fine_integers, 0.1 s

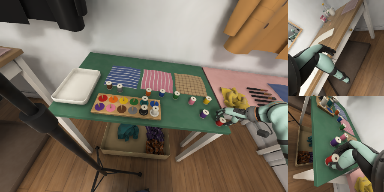R 353 -523 32, 0 0 -100, 92 38 0, 22, tips 13 20 104, 18 54 106, 3 55 105. L 432 528 167, 0 0 -100, -71 -70 0, 81, tips 13 10 103, 18 -89 104, 3 -89 105. Base. Head -20 32. Camera 239 -31 487, 59 -29 -75, -32 -94 11
35344,-52337,3193,-17469,-26098,14,2158,1292,1989,10436,1825,5357,10577,309,5457,10517,43167,52809,16715,28975,-12056,60,8060,1270,1031,10332,1783,-8900,10427,341,-8949,10526,0,0,0,-3475,5585

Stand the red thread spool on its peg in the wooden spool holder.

35333,-52317,3647,-17469,-26098,15,667,1387,3185,10179,1762,4565,10266,335,4960,10349,43163,52808,16718,28971,-12054,65,8060,1269,1031,10332,1783,-8900,10427,341,-8949,10526,0,5,3,-3464,5604
